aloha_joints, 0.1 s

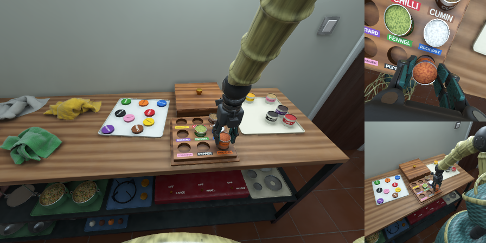R joints 155 -6 4 125 6 -31 -5, 592 -160 902, -1 0 -100, 10 -100 0, 51. Torso joints 526. Base. Head 1 41. Camera 135 2 1383, 75 2 -66, 2 -100 0
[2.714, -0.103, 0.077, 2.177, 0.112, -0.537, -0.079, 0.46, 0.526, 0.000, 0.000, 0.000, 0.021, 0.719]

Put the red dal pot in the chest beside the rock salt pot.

[2.710, -0.102, 0.077, 2.180, 0.112, -0.530, -0.079, 0.37, 0.526, 0.000, 0.000, 0.000, 0.021, 0.719]
